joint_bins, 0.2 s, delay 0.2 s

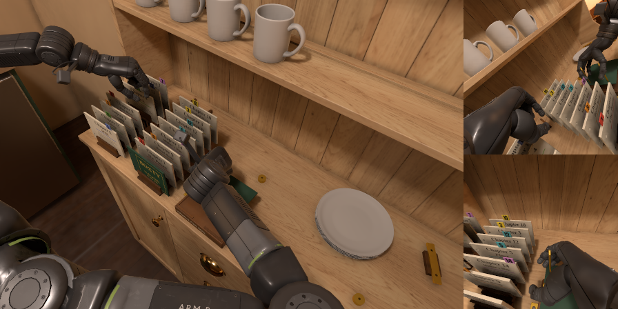R joints 100 73 -109 131 -135 42 -70, 442 -191 112, 16 61 -77, 95 -30 -4, 44, tips 16 17 124, 21 75 125, 4 76 124, -13 87 121, -28 76 109. L joints 95 44 -83 109 79 -42 19, 503 33 213, 21 -27 -94, -57 74 -34, 5, tips 15 -32 125, 16 -61 125, 6 -44 75, -10 -40 66, -21 -39 60. Torso joints 305. Base. Camera 29 -471 726, 59 27 -76, 45 -89 3

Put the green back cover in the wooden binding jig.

133 109 124 122 124 130 139 75 128 128 128 128 128 128 128 128 128 128 128 128 128 128 128 128 143 130 132 132 127 123 15 128 128 128 128 128 128 128 128 128 128 128 128 128 128 128 126 125 119 121
